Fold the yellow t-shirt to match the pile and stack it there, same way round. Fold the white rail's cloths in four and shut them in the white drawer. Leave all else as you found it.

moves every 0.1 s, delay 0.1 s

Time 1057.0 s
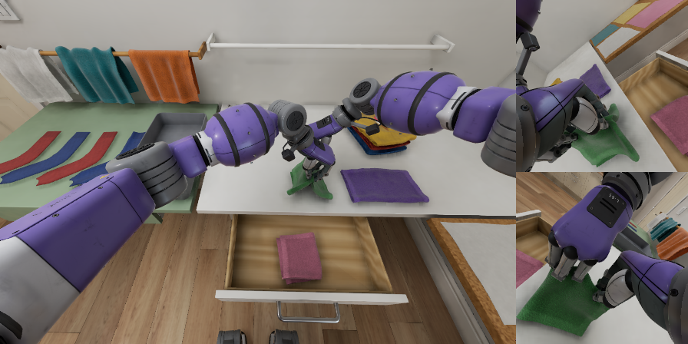C552 R543609353500600500400500501002t518534625i522551626m507551625r488547622e589535292 L541609332499600500400499501002t513463624i522445625m506446626r488452622e455561297 E500552

R498488497 L496489496
R495490495 L495491494
R491491493 L491492491
R487492489 L487493488
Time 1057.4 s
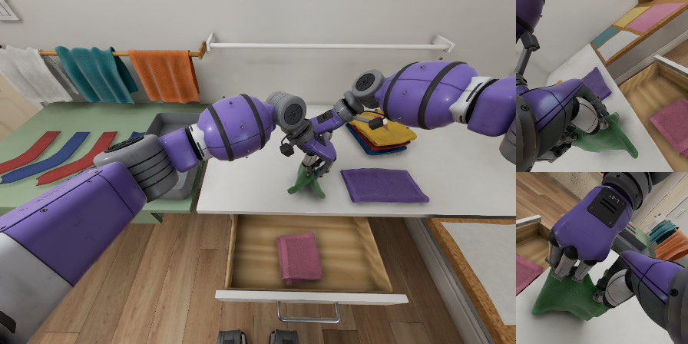C552 R540604351500600499400500501002t518534625i522551626m507551625r488547622e591532291 L539604329499600500400499501002t513463624i522445625m506446626r488452622e450559297 E500552

R484493486 L484494485
R482494484 L481495483
R480495483 L479496482
R479496483 L479497482
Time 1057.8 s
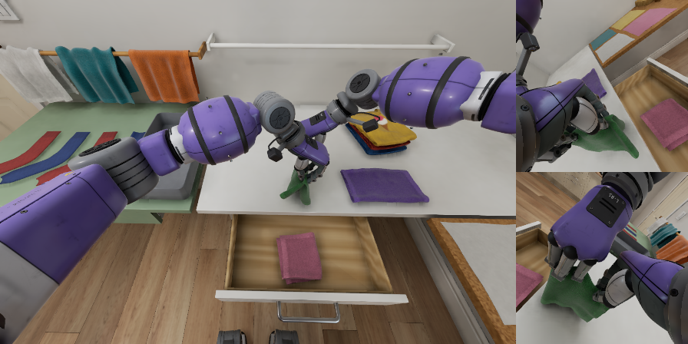C552 R533602344500600499400500501002t518534625i522551626m507551625r488547622e594528289 L531602323499600500400499501002t513463624i522445625m506446626r488452622e440560296 E500552

R479497484 L479498483
R481498485e498491501 L480499484
R481499486 L480500485
R480499487 L481500486
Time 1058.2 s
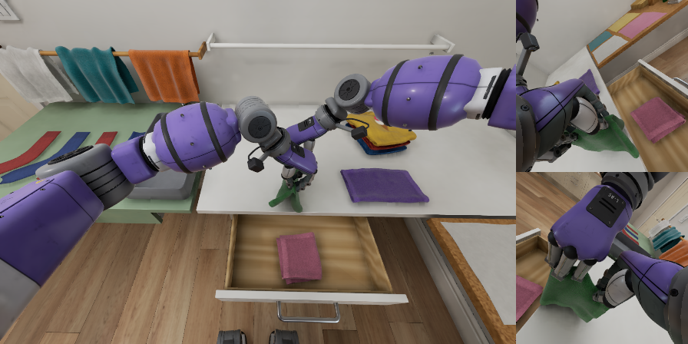C552 R523601337500600499400500501002t518534625i522551626m507551625r488547622e593525289 L522601315499600500400499501002t513463624i522445625m506446626r488452622e430561293 E500552

R480501487 L480501486
R480500487 L480500486
R479500486 L479500485
R479499487 L479500485
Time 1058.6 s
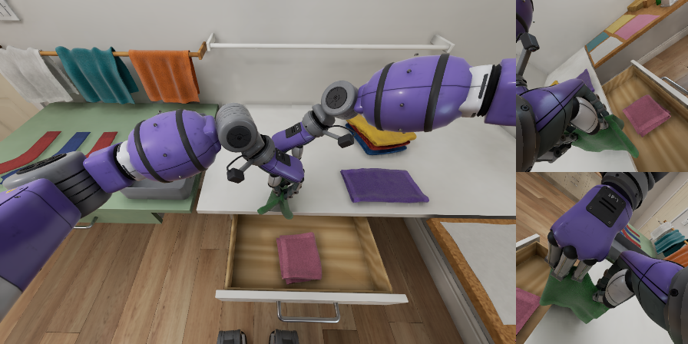C552 R516602331500600499400500501002t518534625i522551626m507551625r488547622e591523291 L514601310499600500400499501002t513463624i522445625m506446626r488452622e421562289 E500552

R479499487 L479500486
R478500487 L478501487
R478500488 L478501487e477496488
R478500488 L478501487e477495487
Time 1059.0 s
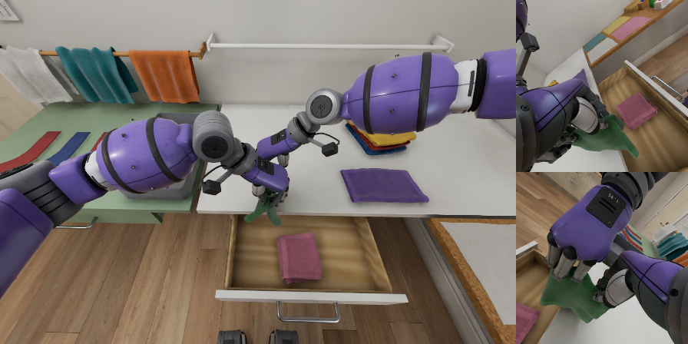C552 R505602325500600499400500501002t518534625i522551626m507551625r488547622e586520293 L504601304500600500400500501002t513463624i522445625m506446626r488452622e412561284 E500552

R478500488 L478500487e478495486
R479500488 L479500487
R478500488 L478501487
R478501488 L478501487
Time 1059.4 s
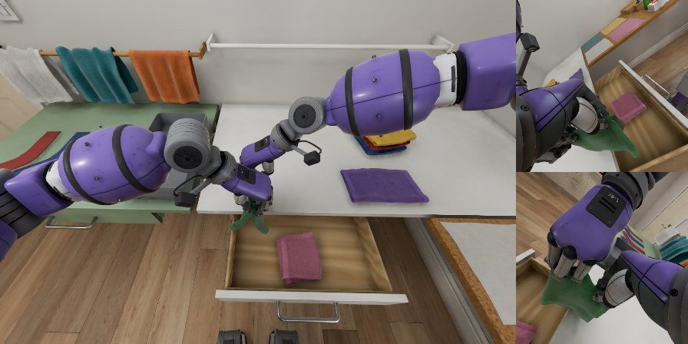C552 R497602320501600499400501501002t518534625i522551626m507551625r488547622e579517296 L496602299499600500400499501002t513463624i522445625m506446626r488452622e403560277 E500552

R478501488 L478501487
R478500489 L479501487
R479500489 L479501488
R479501489 L479501489
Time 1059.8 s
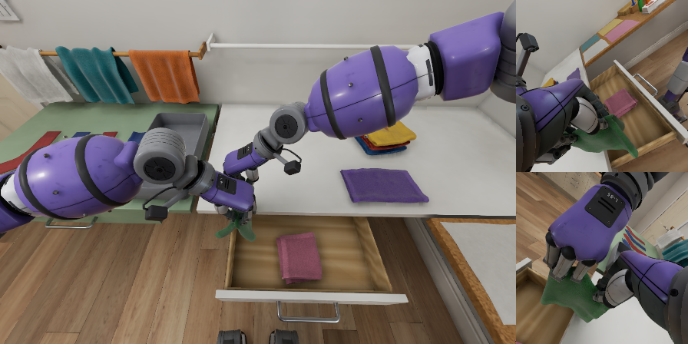C552 R487602315501600500400501501002t518534625i522551626m507551625r488547622e570512299 L485602293499600500400499501002t513463624i522445625m506446626r488452622e394557270 E500552

R478501489 L479502488
R477502488 L477503488
R477503489 L477503488
R477504489 L477505488
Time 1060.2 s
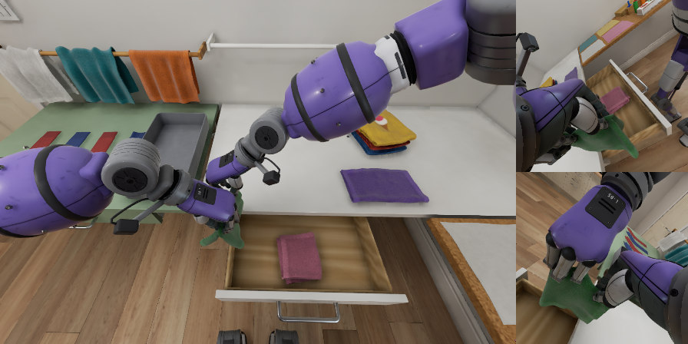C552 R479603310501600500400501501002t518534625i522551626m507551625r488547622e558508300 L477603289499600500400499501002t513463624i522445625m506446626r488452622e387553261 E500552

R477505489 L477505488
R478506489 L478506489
R480506490500499501500 L480506490
R482506492 L481507491
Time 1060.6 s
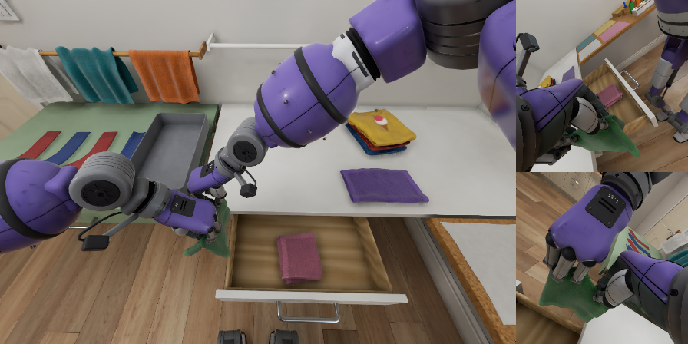C552 R469606306500600500400500500002t518534625i522551626m507551625r488547622e545505300 L468605284499600500400499501002t513463624i522445625m506446626r488452622e381548251 E500552

R484507493500500500500 L484507492
R486507494 L486508493
R489508494 L488508494
R491511495 L490510495
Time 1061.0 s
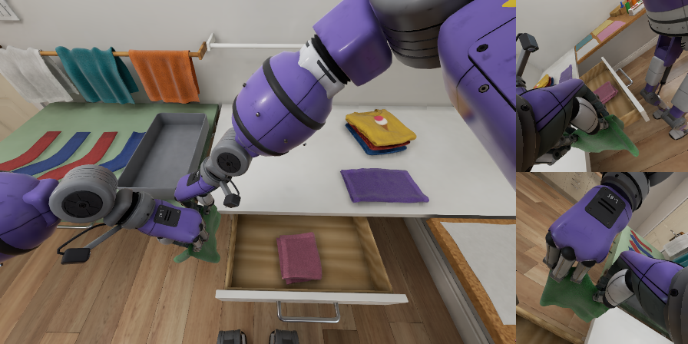C552 R463610303500600500400500500002t518534625i522551626m507551625r488547622e536505299 L461609281500600500400500501002t513463624i522445625m506446626r488452622e378544245 E500552

R492513496 L492513496
R493515497 L492516496
R493517497 L493517496
R494518498e491516502 L494518497
